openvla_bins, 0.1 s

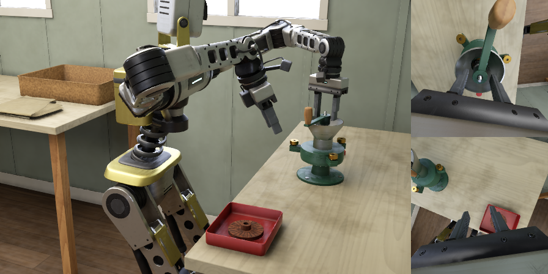R 171 -30 1216, 42 84 36, 16 32 -93, 46. L 374 -70 1505, -1 95 32, -72 -22 65, 48. Base. Camera 1425, 0 -95 -32

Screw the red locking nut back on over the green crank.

128 128 128 128 128 128 106 130 119 129 128 127 128 112 128 128 128
